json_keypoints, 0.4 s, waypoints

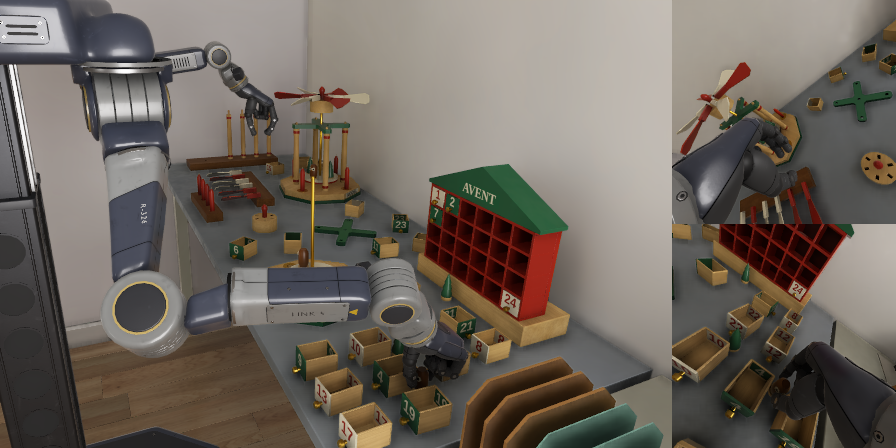R 460 -449 40, -2 14 -99, 99 11 -1, 9, tips 15 29 125, 16 62 125, 6 44 67, -10 41 60, -21 40 54. L 485 449 254, 0 0 -100, -100 0 0, 26, tips 15 -26 125, 24 -67 125, 7 -67 125, -10 -40 66, -21 -39 59. Base. Camera 23 -1005 568, 41 83 -37, 90 -43 4
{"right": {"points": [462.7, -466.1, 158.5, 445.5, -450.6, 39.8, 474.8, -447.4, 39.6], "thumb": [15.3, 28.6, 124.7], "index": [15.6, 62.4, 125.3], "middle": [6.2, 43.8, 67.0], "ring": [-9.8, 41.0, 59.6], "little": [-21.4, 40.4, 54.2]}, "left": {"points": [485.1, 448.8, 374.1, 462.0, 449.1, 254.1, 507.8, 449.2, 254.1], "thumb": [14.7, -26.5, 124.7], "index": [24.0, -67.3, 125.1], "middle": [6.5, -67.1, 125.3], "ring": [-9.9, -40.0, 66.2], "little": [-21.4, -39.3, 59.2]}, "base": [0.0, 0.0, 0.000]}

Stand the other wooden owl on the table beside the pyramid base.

{"right": {"points": [466.7, -469.6, 255.1, 454.2, -453.3, 136.4, 474.1, -451.3, 136.3], "thumb": [15.1, 35.8, 122.7], "index": [16.5, 55.5, 123.5], "middle": [6.2, 43.7, 66.8], "ring": [-9.9, 41.1, 59.2], "little": [-21.1, 40.4, 54.2]}, "left": {"points": [485.0, 448.9, 374.1, 462.0, 449.1, 254.2, 507.7, 449.2, 254.1], "thumb": [14.8, -26.2, 124.7], "index": [23.6, -67.6, 125.1], "middle": [6.5, -67.2, 125.3], "ring": [-10.0, -40.6, 65.4], "little": [-21.1, -39.4, 59.2]}}
